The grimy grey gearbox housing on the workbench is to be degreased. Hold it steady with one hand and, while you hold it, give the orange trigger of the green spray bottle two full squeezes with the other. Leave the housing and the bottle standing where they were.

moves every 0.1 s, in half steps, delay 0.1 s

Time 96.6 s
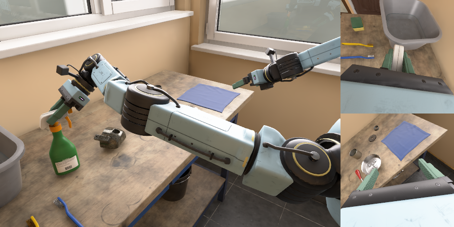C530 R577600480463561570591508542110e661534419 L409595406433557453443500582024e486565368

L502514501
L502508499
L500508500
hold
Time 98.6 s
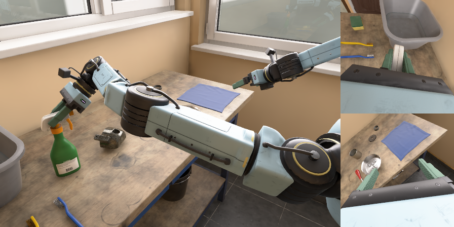C530 R577599480463561570591508542110e661534419 L409595406433557453443500582025e486565368

hold
hold
hold
hold
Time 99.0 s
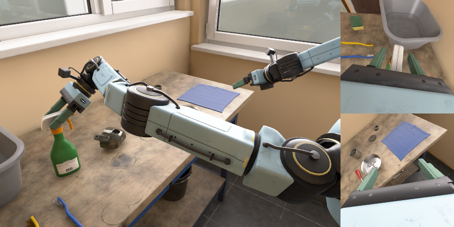C530 R577600480463561570591508542110e661534419 L409595406433557453443500582060e486565368

L502498501
L513494509
L525488518502500499500
L536474528
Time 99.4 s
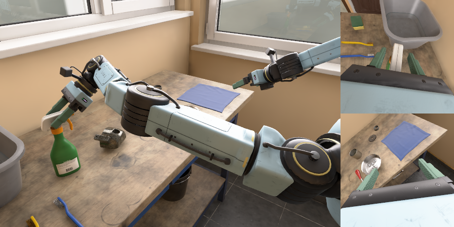C530 R577600480463561570591508542110e661534419 L413594408433557453443500582060e486565368

L543462530500500500513
L545452531
L541444531500498500529
L539436529
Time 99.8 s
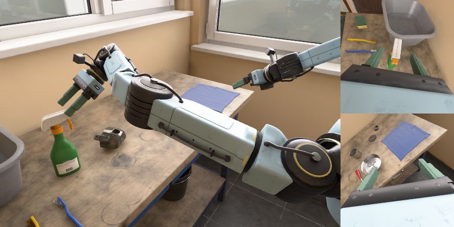C530 R577599480463561570591508542110e661534419 L422583415433557453442500582094e489560372

L536434526499500498523
L528446520
L518464512
L505482505
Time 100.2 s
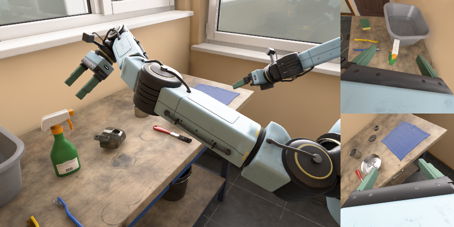C530 R577599480463561570591508542110e661534419 L427573419433558453443500582110e493555377

hold
L500500500
hold
hold
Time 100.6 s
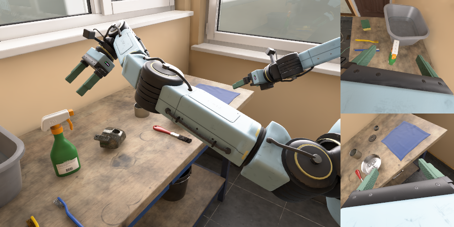C530 R577600480463561570591508542110e661534419 L427572419433558453442500582110e493555377

hold
hold
hold
hold
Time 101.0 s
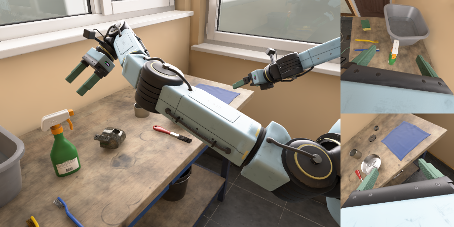C530 R577600480463561570591508542110e661534419 L427572419433558453442500582110e493555377

done
